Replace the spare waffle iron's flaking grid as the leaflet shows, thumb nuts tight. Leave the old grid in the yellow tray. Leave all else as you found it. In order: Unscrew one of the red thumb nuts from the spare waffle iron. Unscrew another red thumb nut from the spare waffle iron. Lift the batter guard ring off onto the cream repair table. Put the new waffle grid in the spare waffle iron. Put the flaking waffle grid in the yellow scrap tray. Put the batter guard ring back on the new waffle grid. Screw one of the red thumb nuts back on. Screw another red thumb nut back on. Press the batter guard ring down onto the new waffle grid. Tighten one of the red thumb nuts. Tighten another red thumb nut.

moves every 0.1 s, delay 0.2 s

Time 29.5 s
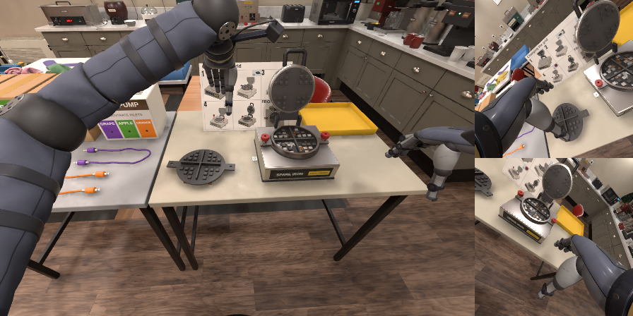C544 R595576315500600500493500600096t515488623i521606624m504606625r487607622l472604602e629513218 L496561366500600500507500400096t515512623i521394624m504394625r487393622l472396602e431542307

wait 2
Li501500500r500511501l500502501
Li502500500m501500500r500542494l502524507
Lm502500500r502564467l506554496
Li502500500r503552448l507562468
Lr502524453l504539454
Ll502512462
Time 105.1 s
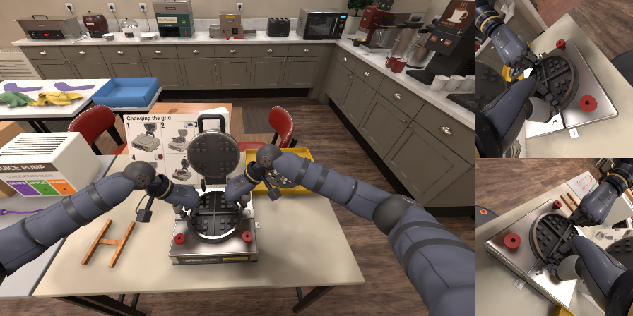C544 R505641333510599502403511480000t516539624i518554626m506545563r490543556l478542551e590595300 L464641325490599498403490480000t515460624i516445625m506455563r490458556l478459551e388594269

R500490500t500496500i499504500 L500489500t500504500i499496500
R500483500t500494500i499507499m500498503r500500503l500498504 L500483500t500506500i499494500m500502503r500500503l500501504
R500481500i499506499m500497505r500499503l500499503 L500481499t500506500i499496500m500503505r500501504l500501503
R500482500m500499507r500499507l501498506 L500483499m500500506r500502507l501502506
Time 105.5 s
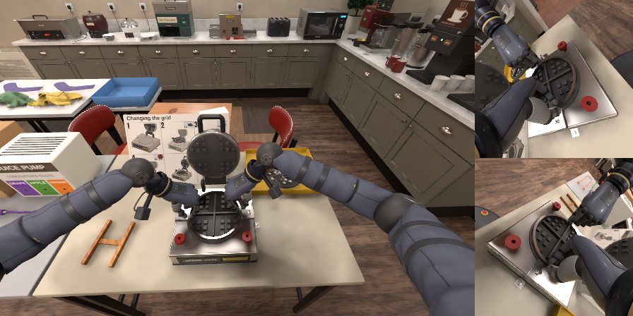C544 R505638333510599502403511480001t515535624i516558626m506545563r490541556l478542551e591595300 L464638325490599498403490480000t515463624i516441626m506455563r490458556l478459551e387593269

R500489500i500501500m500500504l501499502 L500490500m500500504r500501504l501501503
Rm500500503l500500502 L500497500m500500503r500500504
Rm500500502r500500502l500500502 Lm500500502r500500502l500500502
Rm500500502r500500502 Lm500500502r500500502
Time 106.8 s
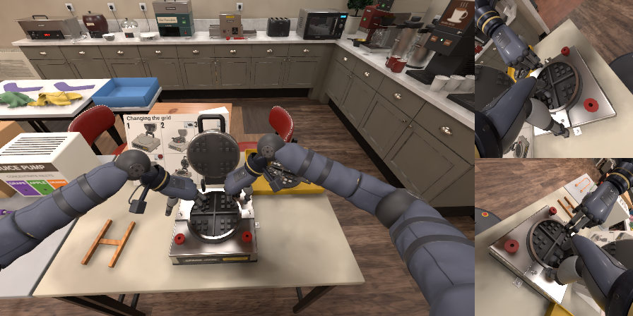C544 R505633333511599502403511480007t515531624i516562625m507543574r490540566l479540559e591592302 L464632325490599498403490480092t515509624i520397625m505407626r490460566l479461559e387591271

Li501500500
Ri499501500
Rt499493501i500509502m499500507
Rt499479503i499523503m499504525
Rt500465501i506535501m497534546
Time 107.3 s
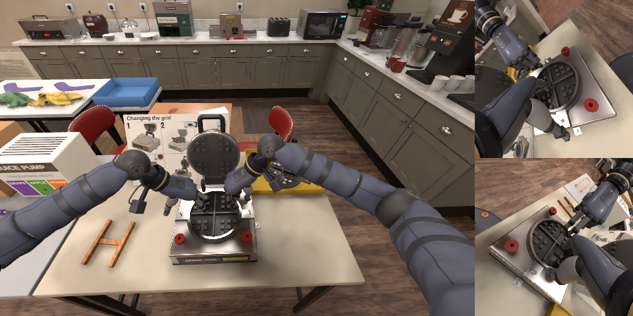C544 R505633333511599502403511480007t515531624i515563625m507543574r490540566l479540559e591592302 L464632325490599498403490480096t515512623i524394624m507394625r490460566l478461560e387591271

Rt501464497i506532497m498559542
Ri506521496m500551525
Rt500488497i504510498m503531505
Ri503506498m503513500
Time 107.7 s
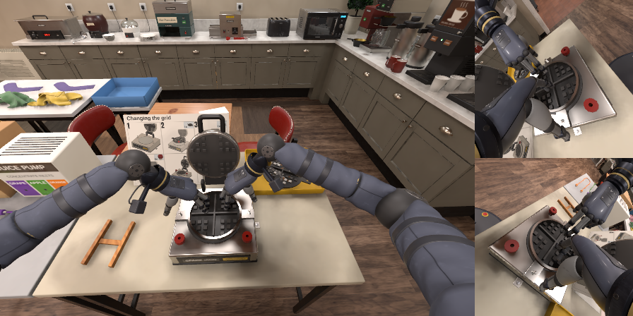C544 R505633333511599502403511480081t515495625i520598627m503584624r490540566l479540559e591592302 L464632325490599498403490480096t515512623i524394624m507394625r490460566l478461560e387591271

hold
hold
R501499496500506501500t500501501i500497501m500499500 L499500497500497500500t500495501i500503501m500502500
R502499491501513502500t500510501i500486501m500490499 L499499494501493499500t500486501i500514501m500510500
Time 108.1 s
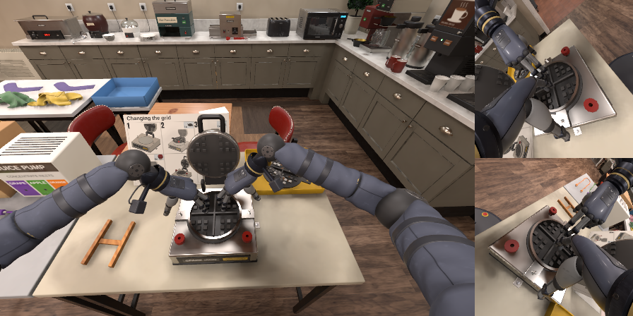C544 R505633333511599502403511480096t515488623i524606624m506605626r490540566l479540559e591592302 L464632325490599498403490480096t515512623i524394624m507394625r490460566l478461560e387591271

R504499486501519503500t500512501i500484501m500489500 L498499490502488497500t500485501i500515501m500512500
R504498482501524504500t500514501i500488500m500488500 L497498487502484496500t500487500i500512500m500512500
R505498481501527505500i500489500m500487500 L496498485502482496500t500488500i500511500m500512500e484494478
R505498481501528505500i500488500m500488500 L496499484502480496500t500487500i500512500m500512500
